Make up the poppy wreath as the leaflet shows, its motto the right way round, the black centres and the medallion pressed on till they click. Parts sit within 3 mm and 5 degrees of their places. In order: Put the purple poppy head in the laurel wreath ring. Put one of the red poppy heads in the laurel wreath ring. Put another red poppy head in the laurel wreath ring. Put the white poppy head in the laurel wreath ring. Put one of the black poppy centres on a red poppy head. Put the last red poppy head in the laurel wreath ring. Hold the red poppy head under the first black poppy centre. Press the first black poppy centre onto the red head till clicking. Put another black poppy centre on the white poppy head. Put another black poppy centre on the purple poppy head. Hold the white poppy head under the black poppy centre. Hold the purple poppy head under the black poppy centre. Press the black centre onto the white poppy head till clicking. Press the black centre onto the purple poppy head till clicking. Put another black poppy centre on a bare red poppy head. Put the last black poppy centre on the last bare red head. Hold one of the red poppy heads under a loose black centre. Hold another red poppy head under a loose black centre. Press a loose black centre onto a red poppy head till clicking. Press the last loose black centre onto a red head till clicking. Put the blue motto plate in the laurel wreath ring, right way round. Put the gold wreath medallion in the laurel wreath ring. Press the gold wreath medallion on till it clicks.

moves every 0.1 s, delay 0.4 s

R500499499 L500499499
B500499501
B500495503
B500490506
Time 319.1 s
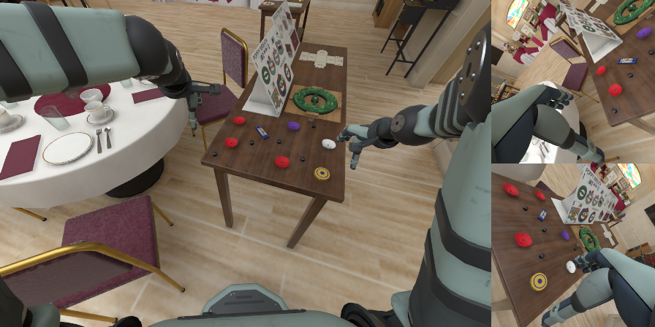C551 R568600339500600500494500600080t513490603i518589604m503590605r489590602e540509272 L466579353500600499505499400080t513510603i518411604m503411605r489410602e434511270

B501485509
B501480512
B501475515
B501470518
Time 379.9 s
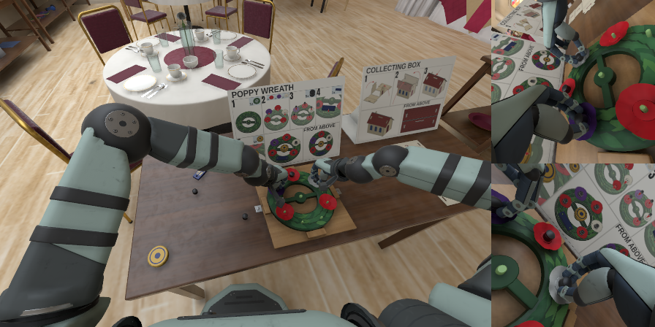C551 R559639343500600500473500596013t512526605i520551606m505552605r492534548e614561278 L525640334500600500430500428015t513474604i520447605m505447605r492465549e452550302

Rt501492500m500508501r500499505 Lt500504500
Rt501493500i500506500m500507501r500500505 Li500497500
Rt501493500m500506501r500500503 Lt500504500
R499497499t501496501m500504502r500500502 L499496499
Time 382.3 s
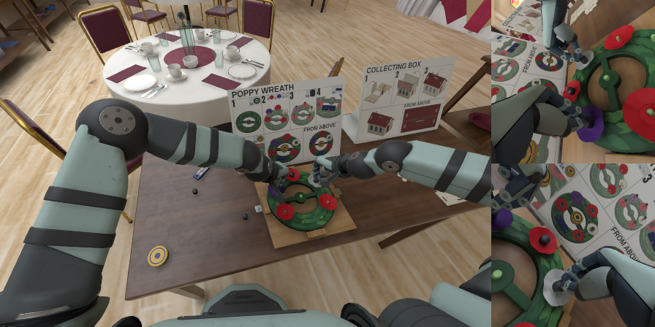C552 R559635343500600499473500596000t513536604i519544604m505543605r492534553e614559276 L525635334500600500431500428000t512466604i520459605m505459605r492466552e452546300

Rr500500498 Lr500499498
R499499500r500501498 L500500499
R499499500t500501499i500499500m500499499 L500500499t500497499i499501500m500502500
Rr500501500 Lr500500501
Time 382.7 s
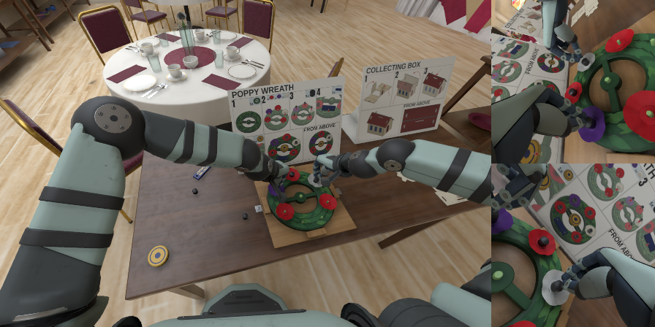C551 R559634343500600500473500596000t513537604i519545605m505543605r492534551e614559277 L525635334500600500431500428000t513466604i520459605m505459605r492466550e452546301

Rm500499500 Lm500502499
Rr500500501 Lt501496499
Rr500500501 Lr500500501
L499499499
R496498497500499500500t500501500i500501500m500501500r500500501 L495498499t500497499i500499500m500499500r500500501
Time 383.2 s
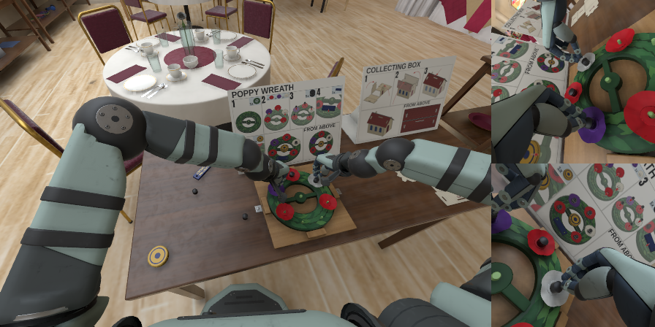C551 R559634343500600500473500596000t513536603i519545605m505543605r492535549e614558277 L525635334500600500431500428000t512466604i519459605m506459605r492465550e452546301

R491495495501496499500t500494501i501507501m500507501r500499503 L488496499500498500500t500504500i501492501m500492501r500501503
R482493491501493499500t500487501i501512501m500514500r500499504 L476495499500496500500t500511500i501489500m500485500r500501504
R472491486500489500500t500485501i500513500m500515500r500499504e496498506 L463495500500495500500t500513500i502484501m500484500r500501504e469496498
R464491481500486500500i500509500r500500503 L453497500500494499500t500511500i501485500r500500503
R460493479500484500500 L447499500500493499500i500490499
R457494478500484500500 L444501499500492500500
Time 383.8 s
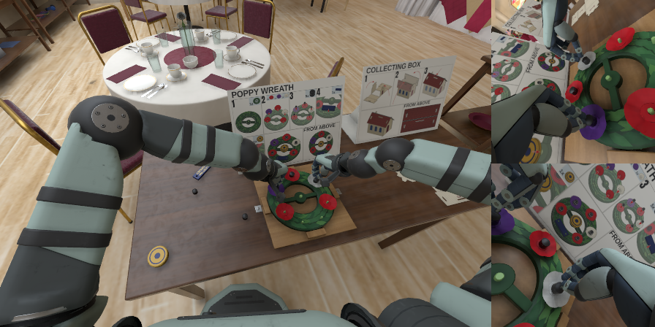C551 R556633342500600501469500595001t513533604i520548605m505546605r492534552e613557277 L522634334500600500432500427000t512468605i519458606m506455605r492466552e448544300

R457496477500483500500 L443503499500492501500
R457498477500483500500 L444504499500493501500i500499500e456503487
R457500478500484500500 L444505499499493500500
R457503478500484500500 L444507500500492500500
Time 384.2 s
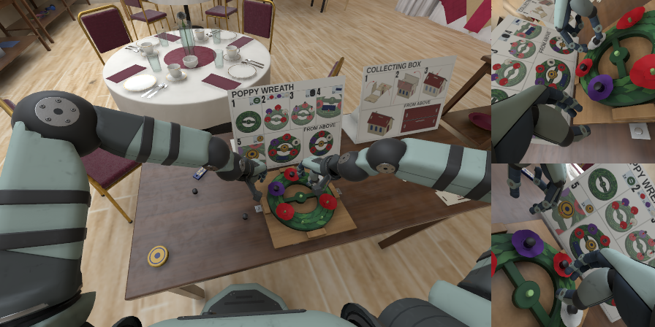C551 R539630333500600500447500585026t513520605i520559605m505559605r492534555e609554282 L499633334501600500441501419026t512480605i520442605m506441605r492466556e430542297

R457505478500483500500e476500523 L444508500500492500500
R458508477500483500500e473505524 L449509499500493500500
R459513478500483500500 L458509499500494500500
R465516481500485501500 L470508500500496501500
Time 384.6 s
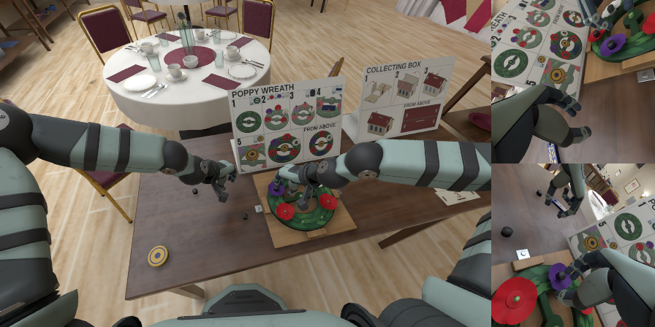C551 R524630324501600500430500572026t513520605i520559605m505559605r492534555e600551290 L478635334500600500449500414027t512481605i520441605m506441605r492466556e411544290

R473518485500487501500 L482506500500497501500
R483516490500490500500 L492503500
R491512494500494500500 L498501499
R496506497
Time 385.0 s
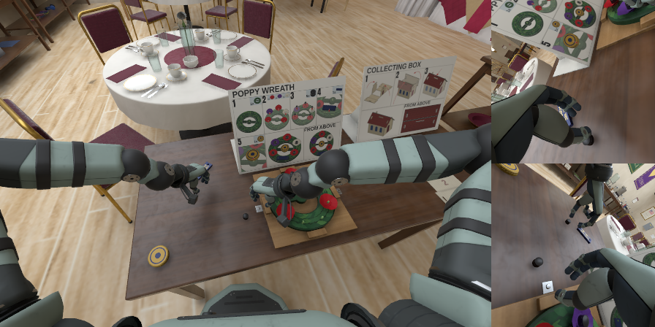C551 R507634315501600500414501552026t513520605i520559605m505559605r492534555e589553300 L458639334501600500458500409027t512481605i520441605m506441605r492466556e399547282

R500502498500499500500
R501500499
L500499499
hold
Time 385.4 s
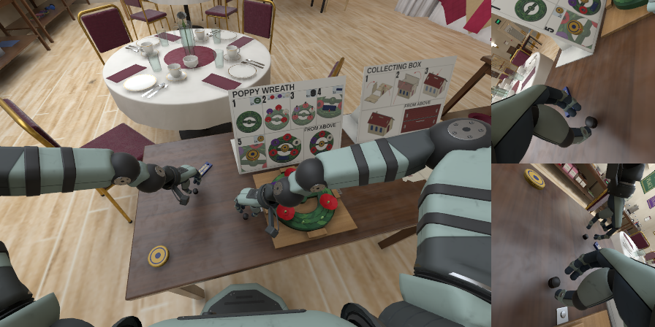C551 R500641311501600500409500541026t513520605i520559605m505559605r492534555e584557304 L455640334500600500459500409027t512481605i520441605m506441605r492466556e398548281

hold
hold
R501499498 L501498499
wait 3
R499506500500500501500 L501507499
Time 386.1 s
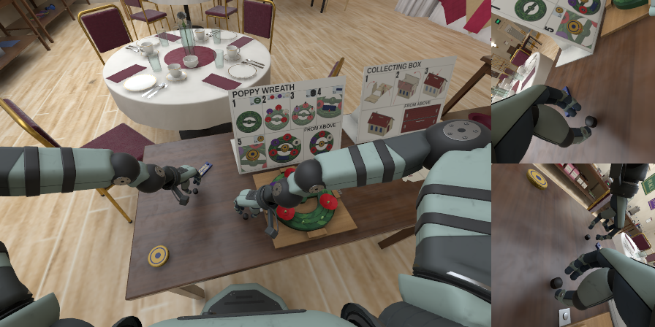C551 R500641311501600500409501541026t513520605i520559605m505559605r492534555e584557304 L455640334500600500459500409027t512481605i520441605m506441605r492466556e398548281

R497512500t500503500i500498500m500498500 L501515499t500498500i500501500m499502500
R498514499t500506500i500495500m500495500 L501517499t500494500i500504500m499505500
R499512499i500495500 L500513499
R500508499t500505500i500494500m500495500 L500507499t500495500i500505500m500505500
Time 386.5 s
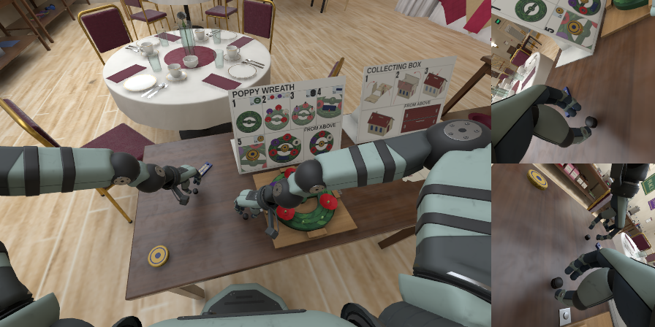C551 R500642311500600500409500541026t513520605i520559605m505559605r492534555e584558304 L455641335500600500459500409027t512481605i520441605m506441605r492466556e398549282

Rt500505500i500494500m500495500 Lt500495500i500505500m500505500
Rt499505500i500494500m500495500 L501500499t500496500i500505500m500505500
Rt499500500i500499500m500495500 Li500505500m500503500
Rt500504498i499497499m500499499 Lt500499500i500502500m500501500
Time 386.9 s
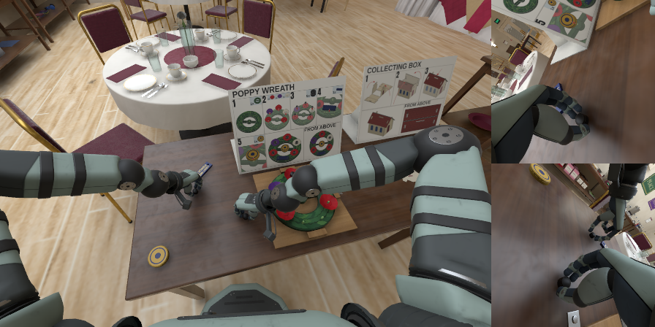C551 R499647311500600500409500541016t513526605i520554605m505554605r492534555e583562305 L455647334500600500459500409017t513475605i520445605m505446605r492466556e399552284

Rt501509497i499496498m500498498r500500498 Lt500494498m500502498r500500499
R500499499t501508498i499497499m500499499 L500499499t501491497i499502499m500504498r500500497
R500494499r500500497 L500494499t501493498i499501499m500503499
R501488499 L502489498i499503499m500504499
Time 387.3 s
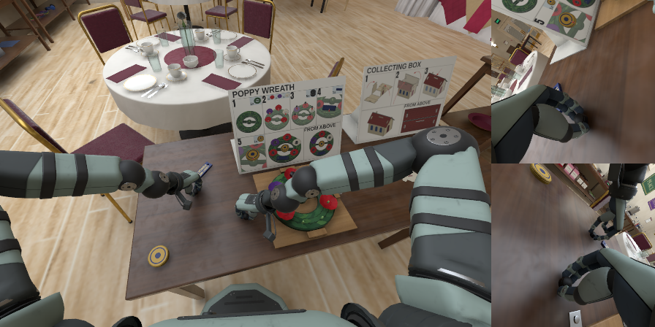C551 R499647311500600500409500541013t512525605i520551606m505551606r492534555e583562305 L455647334500600500459500409013t513474605i520449606m505449606r492466556e399552284

R508481500500503500500i499496499m500497499r500500498 L512485495500503500500r500500498e503494500
R518475501500506500500 L524484492500507500500t500494499i500504499r500500498
R531473504500509500500r500501498e530485479 L536485489500510500500
R541475506500510500500e538490472 L544486487500512500500
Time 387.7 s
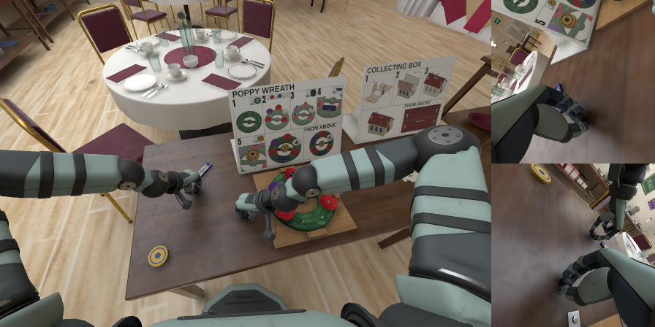C551 R499644311500600500409500541012t512527605i520551606m505552605r492534553e583560305 L455645334500600500459500409012t513473604i520448605m505448606r492466553e399551283

R548481506500511500500r500501498 L548487486500512500500r500499499
R550486506500511500500t502507498 L548488486500512500500
R550491506500511500500 L547490486500513500500
R551495506500510499500 L547492485500513500500
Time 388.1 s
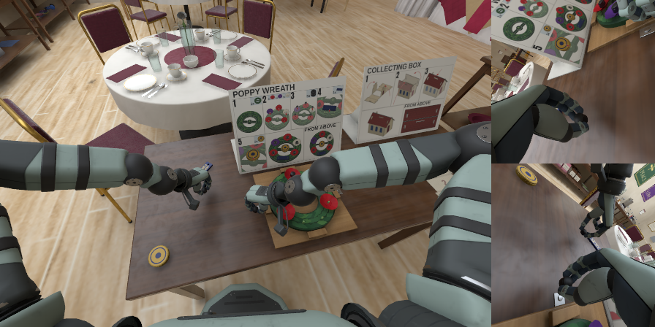C551 R511634313500600500414500551012t512527605i520551606m506552605r492535551e595554296 L469639330500600500447500415012t513473605i520449605m505449605r492466551e405547287

R551498506499510499500t501507498i500495498r500500499 L547493485500512499500
R551500507499511500500 L547493485500512499500e533499512
R550503507500511500500m499497498 L546495485500513500500e534501511
R549505506500511499500 L546496485500513500500e536502509
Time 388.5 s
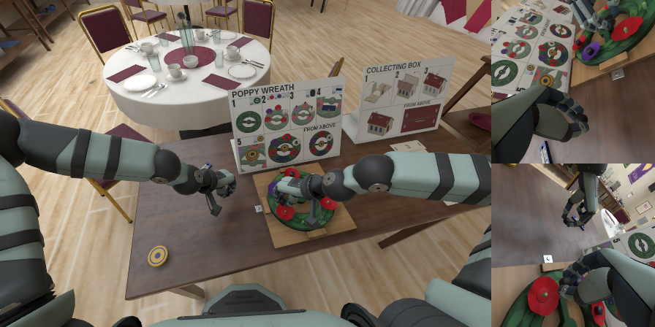C551 R532630317500600501423499564011t513527605i520552606m506552605r492535549e612556279 L489635325500600500432500427012t513473605i520449605m505449605r492465550e419542293

R542506505500509499500 L547497485500512499500e537503507
R533507504500507500500 L545499486500512499500e537504506
R521506502500505500500 L539501488500511500500e532506505
R512504501500503499500 L531502490500508500500
